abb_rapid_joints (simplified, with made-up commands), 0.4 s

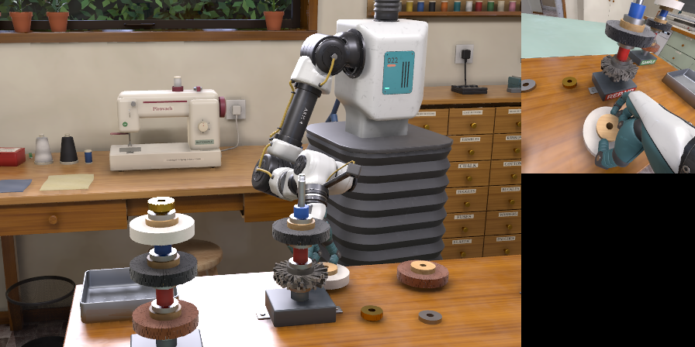R joints 1 25 111 3 -72 70, 477 -373 26, 32 25 -91, 61 -80 0, 30, tips 16 16 109, 16 78 109, 7 45 63, -10 42 56, -22 41 51. Torso joints 358. Base. Camera 1610 -899 551, -92 31 -25, 32 95 0
MoveAbsJ [0.9,24.9,111.0,2.9,-71.7,70.1], v10, fine, tool0;
g_MoveTo 30.3;
Set_thumb [16.0,16.4,108.7];
Set_index [15.6,78.4,108.9];
Set_middle [6.6,45.1,62.5];
Set_ring [-10.0,41.8,56.3];
Set_little [-21.6,41.3,51.1];
Set_torso [357.6];
Set_base [0.0,0.0,0.0];

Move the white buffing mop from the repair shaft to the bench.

MoveAbsJ [1.1,25.5,111.8,3.4,-72.7,70.3], v10, fine, tool0;
g_MoveTo 35.4;
Set_thumb [16.0,13.0,111.1];
Set_index [15.1,79.9,109.7];
Set_middle [6.6,45.1,62.4];
Set_ring [-10.5,41.3,56.8];
Set_little [-20.9,40.4,51.8];
Set_base [0.1,-0.1,0.0];
